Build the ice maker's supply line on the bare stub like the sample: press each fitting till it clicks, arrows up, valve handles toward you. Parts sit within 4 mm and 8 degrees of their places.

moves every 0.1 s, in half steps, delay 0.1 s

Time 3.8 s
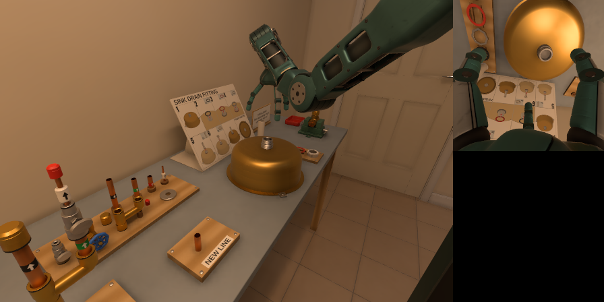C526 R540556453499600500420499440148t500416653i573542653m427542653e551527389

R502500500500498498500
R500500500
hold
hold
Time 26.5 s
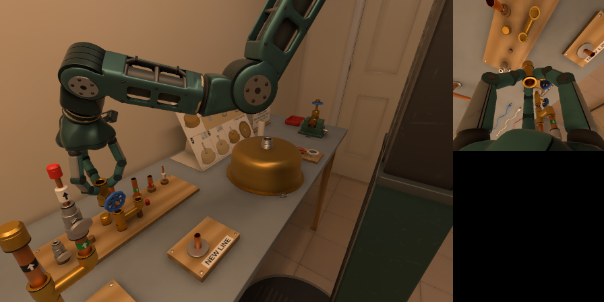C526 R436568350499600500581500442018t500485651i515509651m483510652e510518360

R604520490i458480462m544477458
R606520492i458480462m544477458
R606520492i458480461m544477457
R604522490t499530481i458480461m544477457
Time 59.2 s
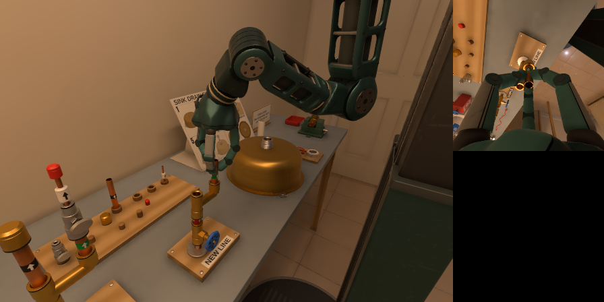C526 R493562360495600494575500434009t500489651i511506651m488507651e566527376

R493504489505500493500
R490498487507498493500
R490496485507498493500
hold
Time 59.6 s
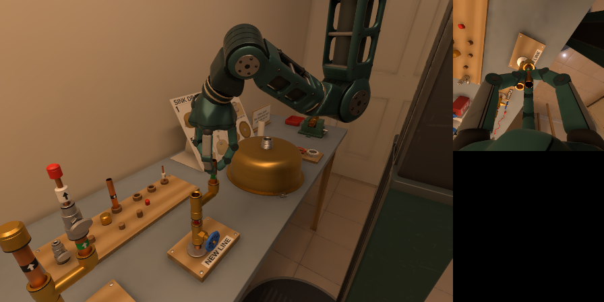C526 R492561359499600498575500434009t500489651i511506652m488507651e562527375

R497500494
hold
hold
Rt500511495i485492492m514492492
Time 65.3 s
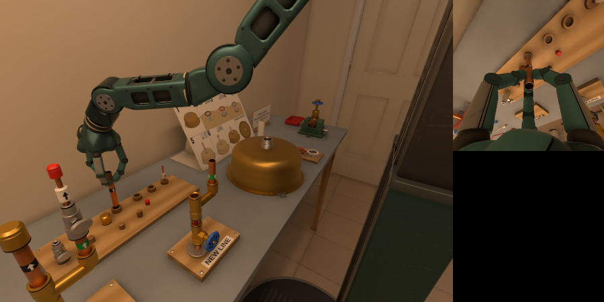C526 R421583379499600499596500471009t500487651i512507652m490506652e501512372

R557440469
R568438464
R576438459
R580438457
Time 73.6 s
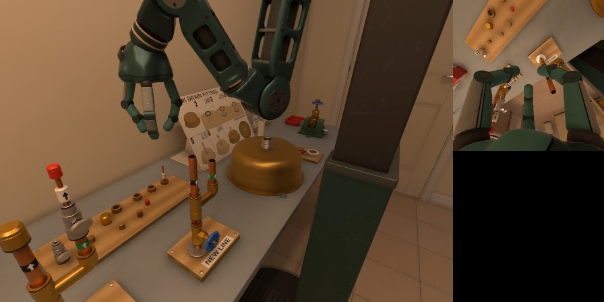C526 R463539359500600500596500471036t500474652i523513652m477513652e521527378

R500532500e500534500
R502546498e502544500
R500554498e506544503
R500552500e506544503
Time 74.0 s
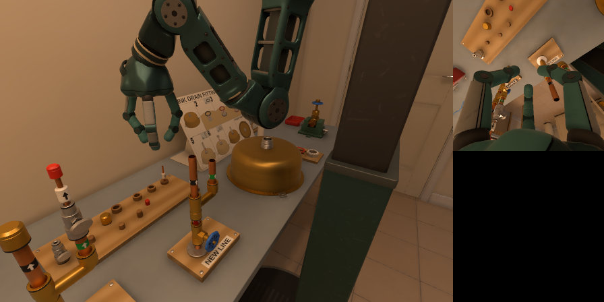C526 R463547359500600500596500471036t500474652i523513652m477513652e521533379

R500544502e502544502
R500540500e498544498
R500534500e493544495
R500520500e489532495
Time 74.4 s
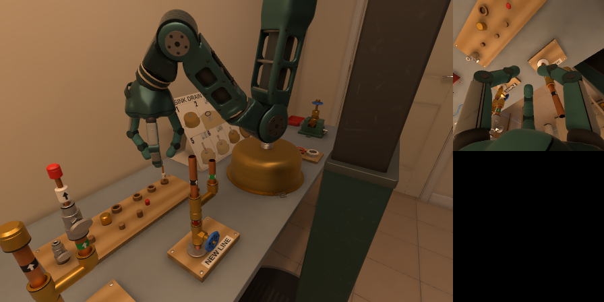C526 R463556359500600500596500471036t500474652i523513652m477513652e522542379

hold
hold
hold
hold
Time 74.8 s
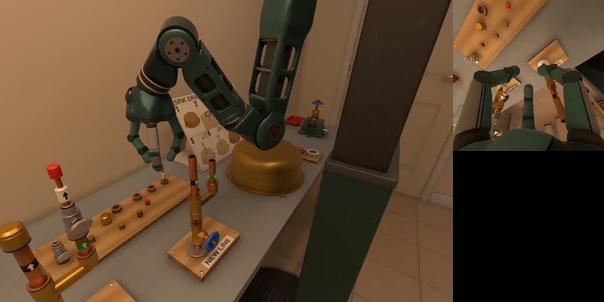C526 R463558359500600500596500471036t500474652i523513652m477513652e521546378

R484510498500502500500
R464520498500504500500
R440528505500508500500
R423534515500510500500
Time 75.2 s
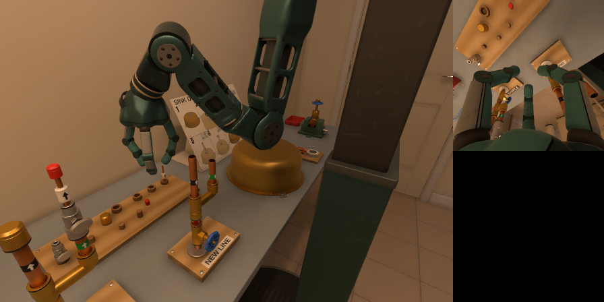C526 R458560359500600500595500469036t500474652i523513652m477513652e520546378

R410538526500510500500
R405538535500512500500
R401538535498512502500
R401540531498512502500
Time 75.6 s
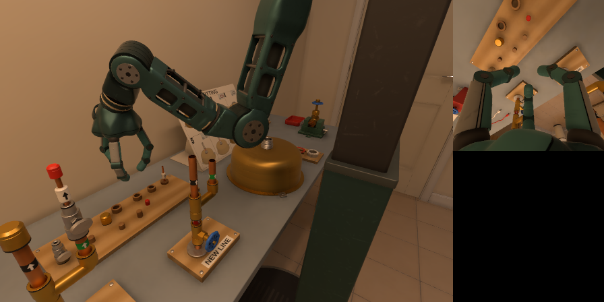C526 R440568365501600500592499462036t500474652i523513652m477513652e511544377

R399544517500514502500
R401546499502514502500
R410546470500514502500
R423546444500514502500
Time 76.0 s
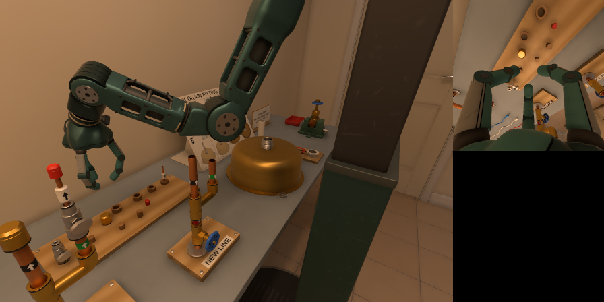C526 R420577367501600500588499453036t500474652i523513652m477513652e498539376

R443544420500514502500
R457540406500512504500
R471534405500508504500
R482530413500506502500
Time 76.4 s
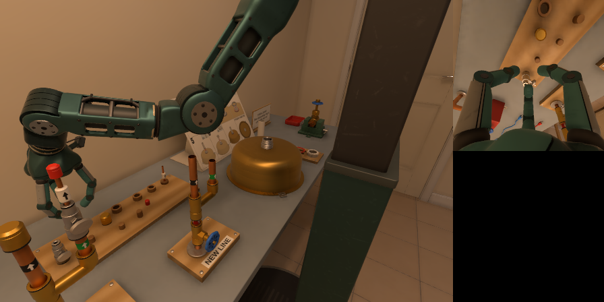C526 R408586351501600500584499445036t500474652i523513652m477513652e485532367

R491526437500506500500
R495522458
R498514480
R499508492
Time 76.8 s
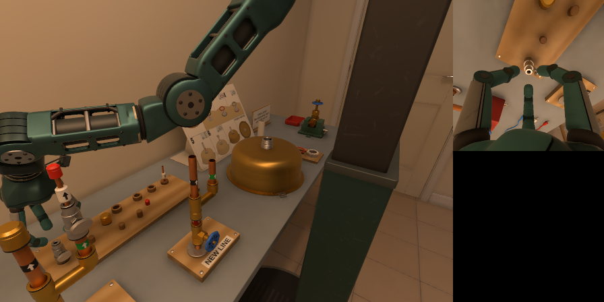C526 R407591339501600500582499443036t500474652i523513652m477513652e479525359

R500502498
hold
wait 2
R500512500500500502500t500503500i498499500m502499500
R500524500t500505500i496498500m504498500
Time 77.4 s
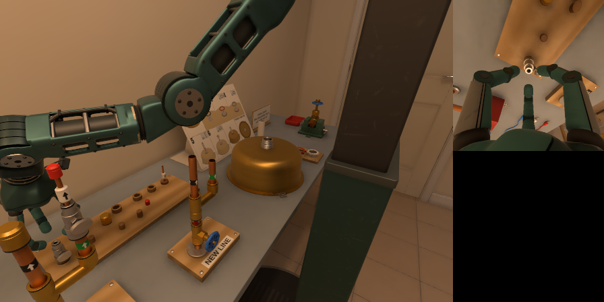C526 R406592338500600500582499443036t500474652i523513652m477513652e479524358

R502530500t500505500
R500526500t500505500i496498500m504498500
R502522500t500505500i496498500m504498500
R500516500t500505500i496498500m504498500
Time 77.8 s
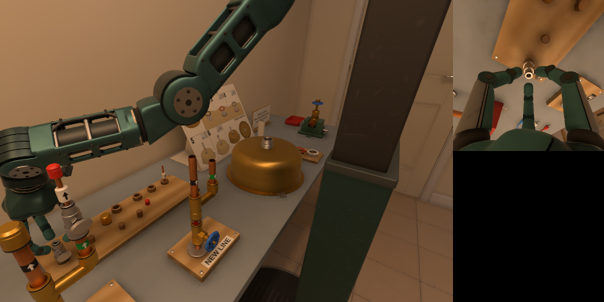C526 R407597338500600500582500443027t500479652i520511652m481511652e478523357

R500508500t500505500i496497500m504498500
Rt500505500i496497500m504498500
Rt500505500i496497500m504498500
Rt500505500i495497500m504497500
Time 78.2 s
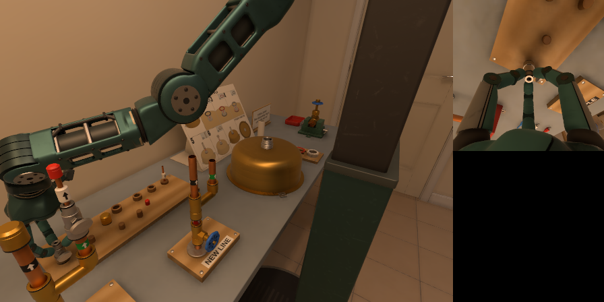C526 R407599338500600500582500443016t500485653i515509653m485508652e478522357

Rt500499500i499500500m504497500
Rt500504498i494497497m505497498
Rt500513493i485491490m514492491
Rt500517491i481489488m517490488
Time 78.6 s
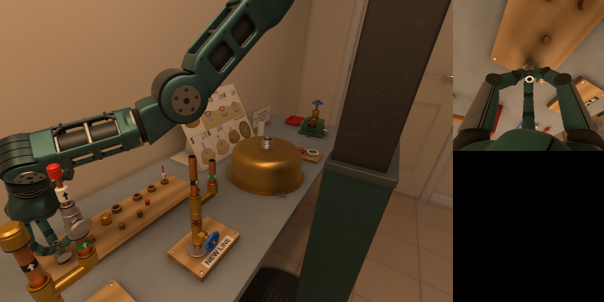C526 R407599338500600500582500443012t500486653i514508653m488507653e478522357

Rt500515492
hold
R500494500i481489488
R500488500
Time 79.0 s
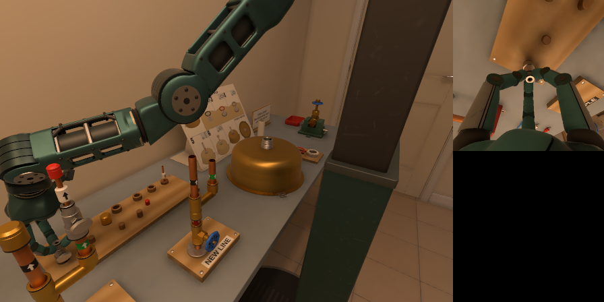C526 R407599338500600500582500443009t500489652i513508652m489506652e478523357

R500476500
R500464504
R504450514
R507442529t500516491i479487486m518490488
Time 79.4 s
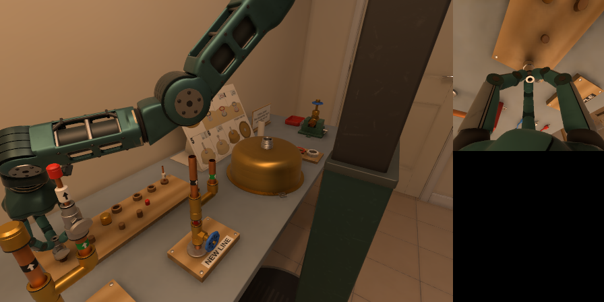C526 R407595338500600500582500443009t500489652i513508652m489506652e479524358

R514436551t500518490i477486484m520488486
R518432566t500519489i475484482m522487484
R519430578i475484482
R519432580i475484482
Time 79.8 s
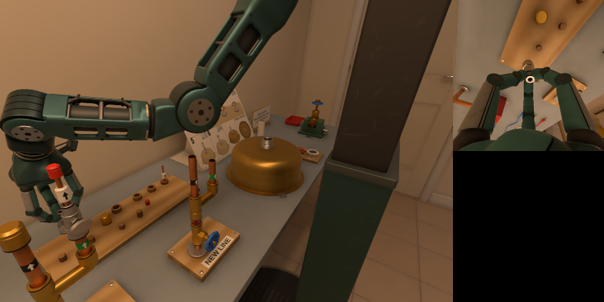C526 R409582348499600500582500443009t500489652i513508652m489506652e484530364

R519432582i475485482
R522434584502498500500
R522434586
R522436586
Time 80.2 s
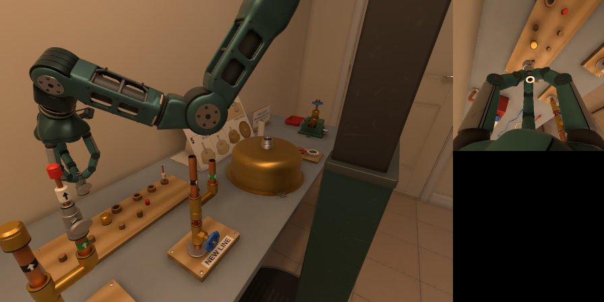C526 R413568365499600500582501443009t500489652i513508652m489506652e488534372

R522436584
R522436584
R520434584
R520436584
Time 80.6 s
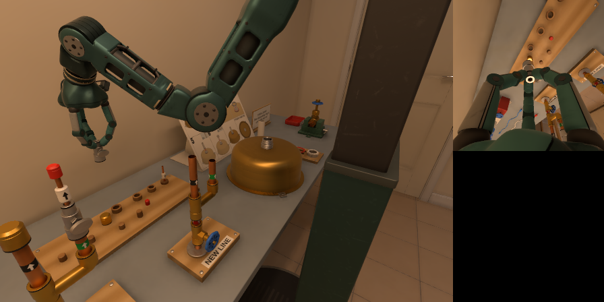C526 R418555382499600500582501443009t500489652i513508652m489506652e487535379

R519442576500498500500
R518446566
R514458553i475484482m523488484
R508470537i475484482m523488484
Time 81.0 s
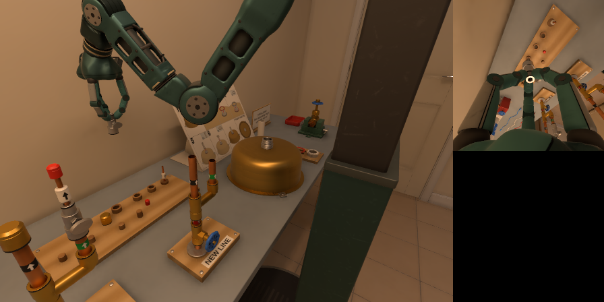C526 R422543398499600500583501444009t500489652i513508652m489506652e483532386

R504484518i475484482m523488484
Rt501518489i475484482m523488484
Rt501518489i475484482m523488484
R500500500t501518489i475484482m523488484
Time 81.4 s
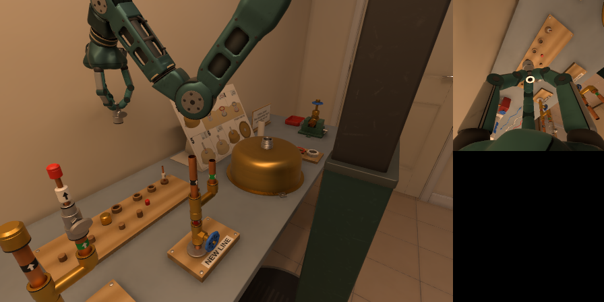C526 R423539403499600500583501444009t500489652i513508652m489506652e481531389

Rt501518490i475484482m523488484
Rt501518490i475484482m523488484 B494500500
Rt501518490i475484482m523488484 B484500500
Rt501518490i475484482m523488484 B472500500
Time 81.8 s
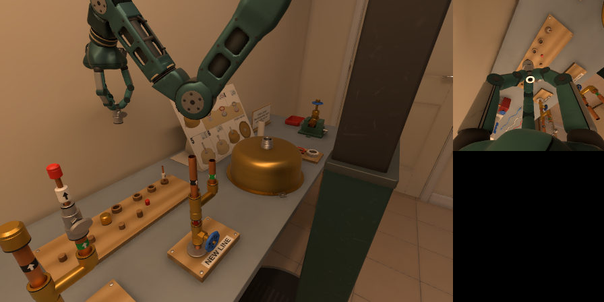C526 R423539403499600500583501444009t500489652i513508652m489506652e482531389

Rt501518490i475484482m523488484 B462500500
Rt501518490i475484482m523488484 B452500500
Rt501518490i475484482m523489484 B443500500
Rt501518490i475484482m523489484 B436500501
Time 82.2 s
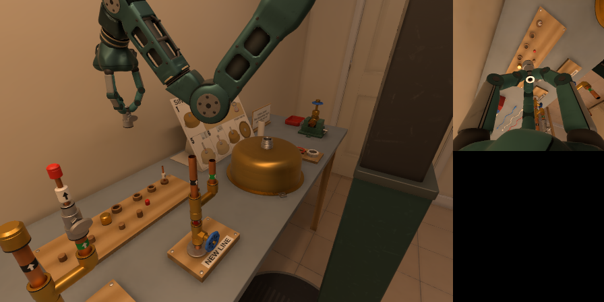C526 R435539395499600500583501444009t500489652i513508652m489506652e494531380

Rt501518490i475484482m523489484 B432500501
Rt501518490i475484482m523489484 B430500501
Rt501518490i475483482m523489484 B429500500
Rt501518490i475483482m523489484 B431500500
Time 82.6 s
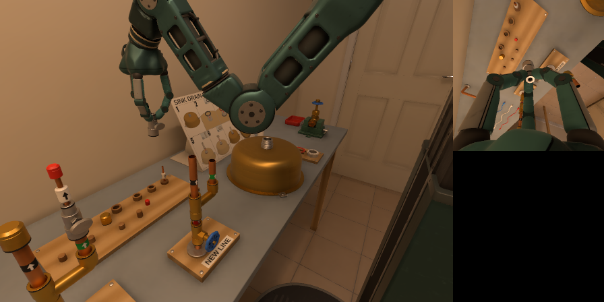C526 R458539379499600500583501444009t500489652i513508652m489506652e516531365

Rt501518490i475483482m523489484 B435500500
Rt501518490i475483482m523489484 B441500500
Rt501518490i475483482m523489484 B449500500
Rt501518490i475483482m523489484 B459500500
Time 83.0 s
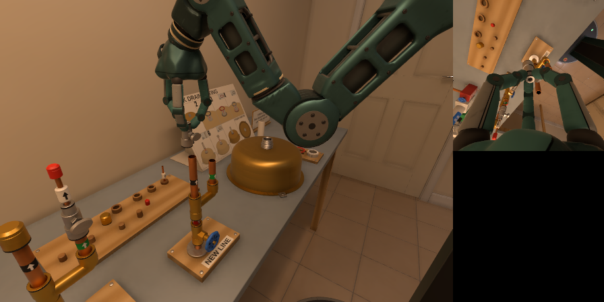C526 R481538363499600500583501444009t500489652i513508652m489506652e539531350

Rt501518490i475483482m523489484 B469500501
Rt501518490i475483482m523489484 B480500501
Rt501518490i475483482m524489484 B491500500
Rt501518490i475483482m524489484
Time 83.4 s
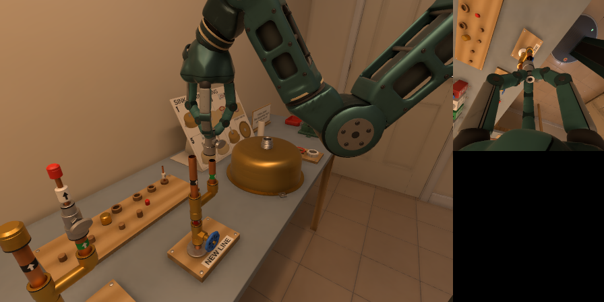C526 R492538355499600500583501444009t500489652i513508652m489506652e550531342

Rt501518490i475483482m524489484
R498500502500500498500t501518490i475483482m524489484
Rt501518490i475483481m524489484
Rt501518490i475483481m523489484
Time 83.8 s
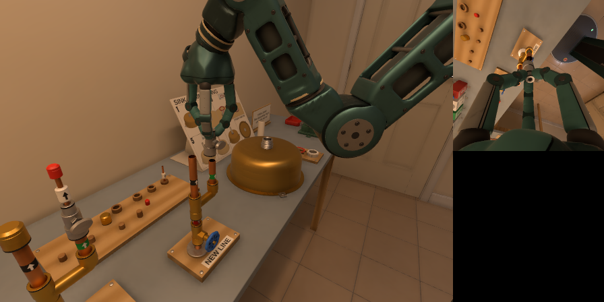C526 R492539356499600500583501444009t500489652i513508652m489506652e550531342

Rt501518490i475483481m523489484
Rt501518490i475483481m523490484
Rt501518490i475483481m523490484
Rt501518490i475483481m523490484
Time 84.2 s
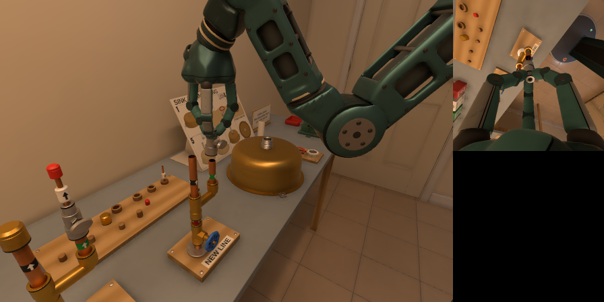C526 R492539355500600500583501444009t500489652i513508652m489506652e550531342

R500500500t501518490i475483481m523490484
R502498500t501518490i475483481m523490484
R502494504t501518490i475483481m523490484
R501492508500502500500t501518490i475483481m523490484
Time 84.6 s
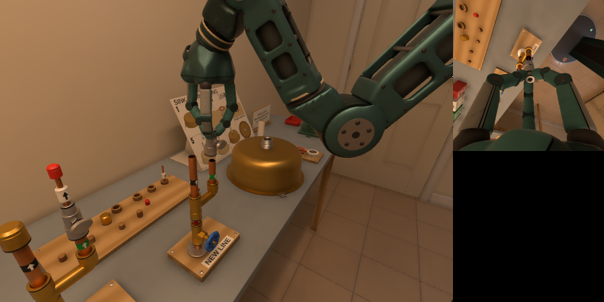C526 R492539355500600500583500444009t500489652i513508652m489506652e550531342

R499490508t501518490i475483481m523490484
R501492508t501518490i475483481m523490484
R501494508t501518490i475483481m523490484
R501500508500502500500t501518490i475483481m523490485
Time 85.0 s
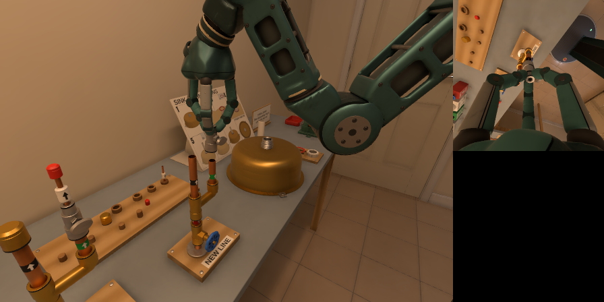C526 R492537357500600500583500444009t500489652i513507652m489506652e549530342

R501506506t501518490i475483481m523490485
R500508504t501518490i475483481m523490485
R500508502t501518490i475483481m523490485
R500506502t501518490i475483481m523490485
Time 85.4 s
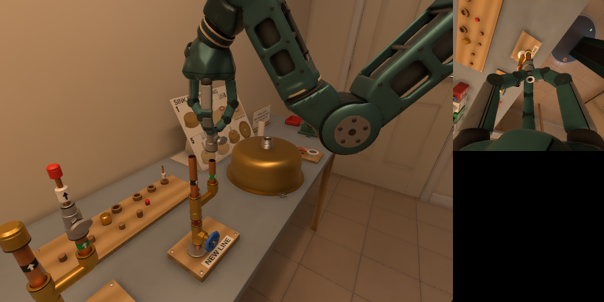C526 R492538358500600500582500443009t500489652i513507652m489506652e550530343

Rt501518490i475483481m523490485
Rt501518490i475483481m523490485
Rt501518490i475483481m523490485
Rt502518490i475483481m523490485
Rt502518490i475483481m523490485
Rt502518490i475483481m523491485
R498504500497498494500t502518490i475483481m523491485
R494514499492496487500t502518490i475483481m523491485
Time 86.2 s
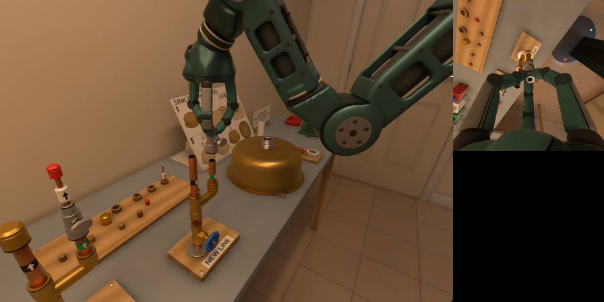C526 R492539358500600500582500443009t500489652i513507652m489506652e550531343

R494520499492494487500t502518490i475483481m523491485
R496522498t502518490i475483481m523491485
R500522500t502518490i475482481m523491485
R502524500t502518490i475482481m523491485
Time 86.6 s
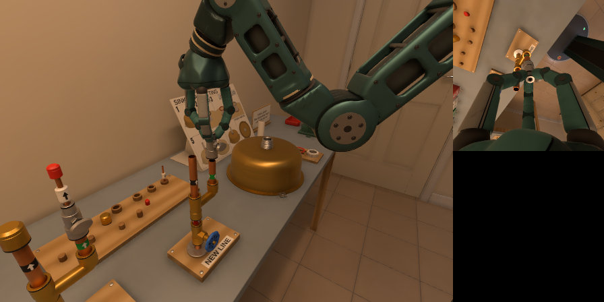C526 R491542358507600497584492446009t500489652i513507652m489506652e549530344

R504524504498500500500t502517490i475482481m523491485
R505524506496500502500t502517490i475482481m523491485
R505526508496500502500t502517490i475482481m523491485
R505532508496500502500t502517490i475482481m523491485
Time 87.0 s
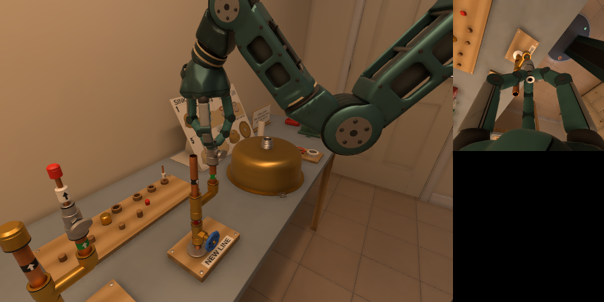C526 R492546359506600496584492446009t500489652i513507652m489506652e552531344

R505528506496500502500t502517490i475482481m523491485
R504530502t502517490i475482481m523491485
R502532500496500498500t500519489i475485483m523487483
R498528500
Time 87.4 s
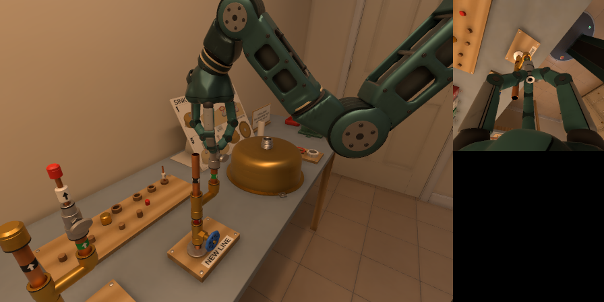C526 R493550360504600494584493446008t500489652i513507652m489506652e555533345

R498528500
R498528498
R495522494502500498500
R493512489504500496500
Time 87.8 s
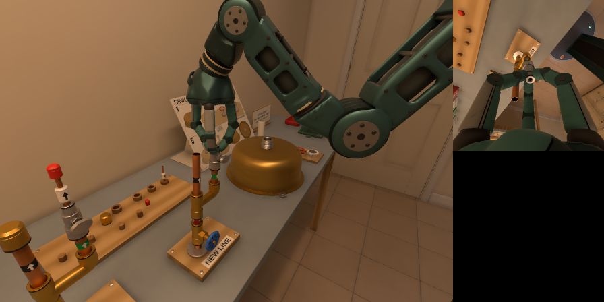C526 R493550361504600493584493446009t500490652i513508652m489506651e555533346

R490504485505500493500
R488500483505500493500
R490498485506500495500
hold
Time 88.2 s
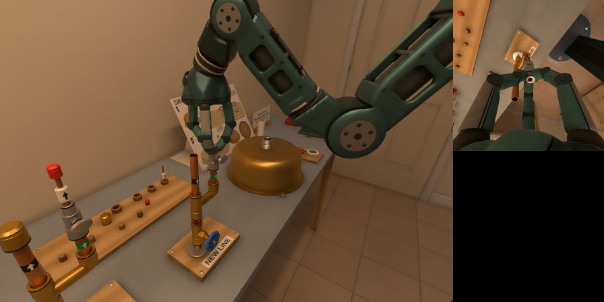C526 R492549359507600496584492446008t500490652i513508652m489506651e553532344

hold
hold
hold
Rt500510495i486492493m512493493
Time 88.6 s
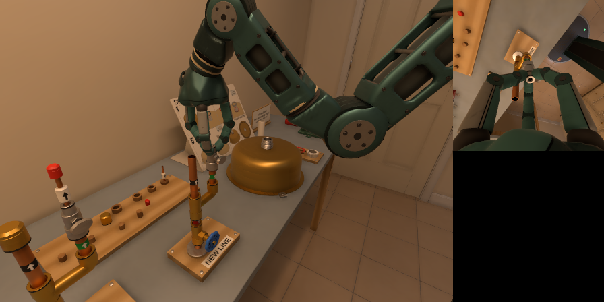C526 R491549358508600498583492445008t500490652i513508652m489506651e552532343

Rt500501500i499500500m501500500
R498500498t500499500i501500500m499500500
R498498498t500498500i501501500m499501500
R500492500t500498499i501501499m498501499
R500486500t500498499i501501499m498501499
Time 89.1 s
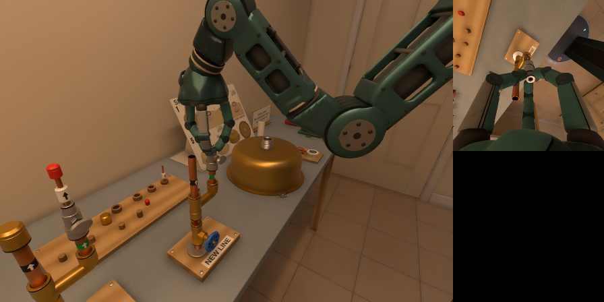C526 R491549358508600497583492445013t500488652i515509653m488507652e552532343

R500476500500500502500t500490500i507504499m492504500
R500468500503500506500t500485501i513508499m488507501
R502466500503500510500t500484501i513507500m487508501
R502470500503500512500i507504501
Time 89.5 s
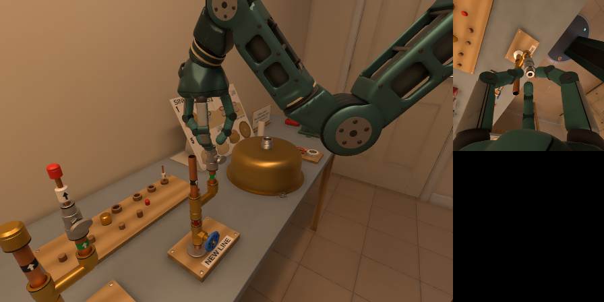C526 R491544358506600498584494445029t500478652i521512652m482511652e550531343

R502482500501500510500t500495500
R502494500500500504500
hold
hold
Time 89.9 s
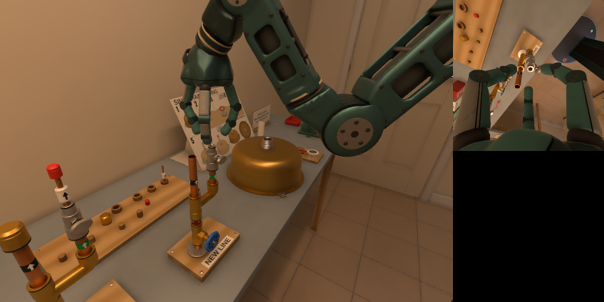C526 R491540358500600499584500446048t500468652i529517653m473516652e551531343

B501500500
B507500500
B519500500
R496502502 B533500500
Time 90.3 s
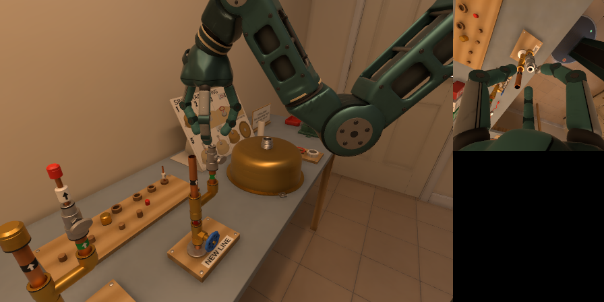C526 R491540358500600499584500445048t500468652i529516653m472516652e550531343

B546500500
B555500500
B562500500
B566500500
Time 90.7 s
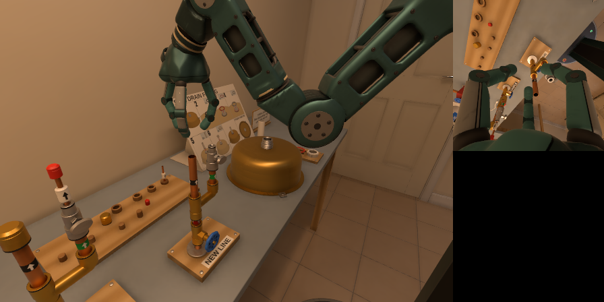C526 R477540367500600500584500445048t500468652i529516653m472516652e536531353

B565500500
B561500500
B554500500
B545500499
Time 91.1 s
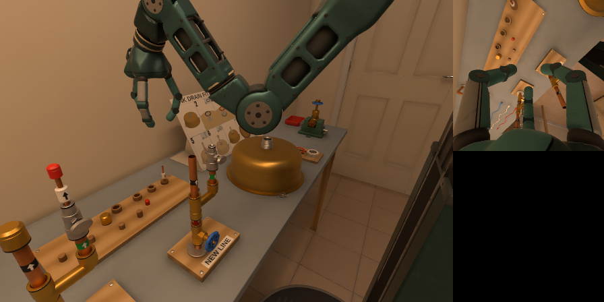C526 R454541383500600499584499445048t500468652i529516653m472516652e514531368

B533500499
B519500500
hold
hold
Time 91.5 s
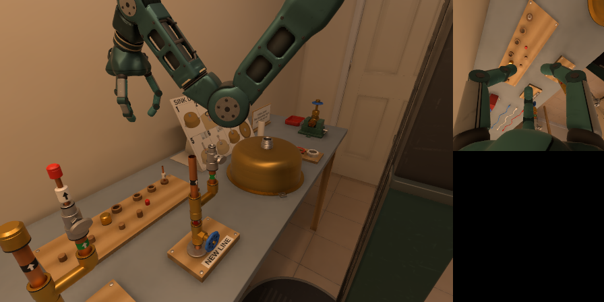C526 R442541392501600499584499445048t500468652i529516653m472516652e502531376

hold
hold
hold
hold
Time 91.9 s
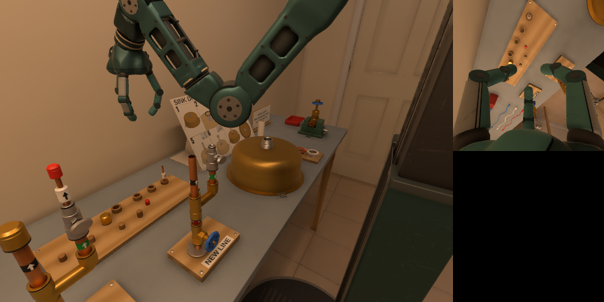C526 R443540390500600500584500445048t500468652i529516653m472516652e502531376

hold
hold
hold
hold
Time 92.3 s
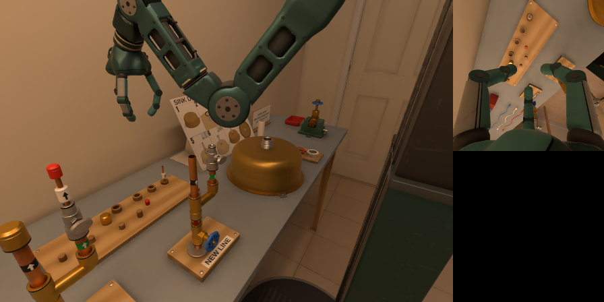C526 R442541391500600499584500445048t500468652i529516653m472516652e502531376

R486514500500500498500
R472528497498500496500
R457546491497500494500
R448558486497502494500
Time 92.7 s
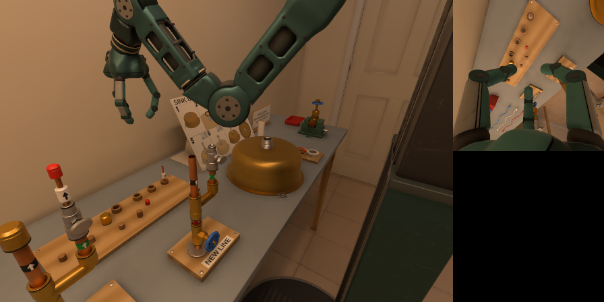C526 R440543390501600499584498445048t500468652i529516653m472516652e502531376

R441570480498502496500
R439578475498502496500
R442586470
R448588468500502498500
